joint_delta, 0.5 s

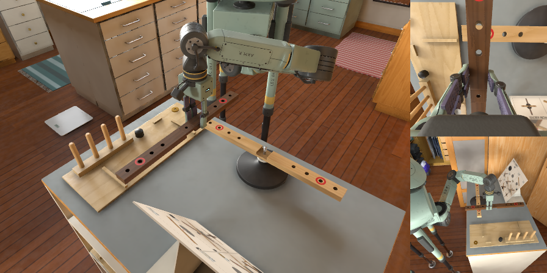R joints -55 107 64 117 62 103 -45, 597 -53 155, 1 0 -100, 42 91 0, 35. Torso joints 577. Base. Camera 1224 161 685, -71 -22 -67, -27 96 -2

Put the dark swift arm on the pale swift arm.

R269493491522495503707491 B500500500
